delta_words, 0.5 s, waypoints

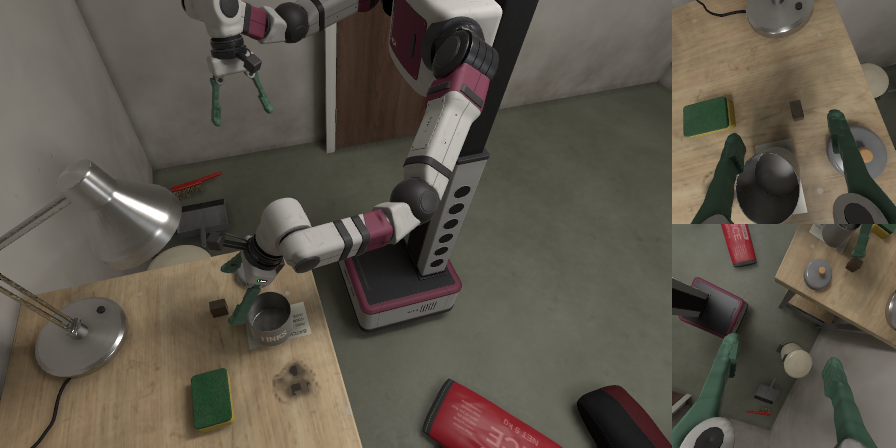R -195 553 746, 9 96 -27, -89 -5 -46, 100. L -189 708 398, -54 83 -16, -28 0 96, 100. Camera 1690, 1 78 63, 100 -1 0

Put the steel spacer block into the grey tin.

R right 1 tipaway 0 L left 12 down 38 away 19 tipaway 2 tipright 6
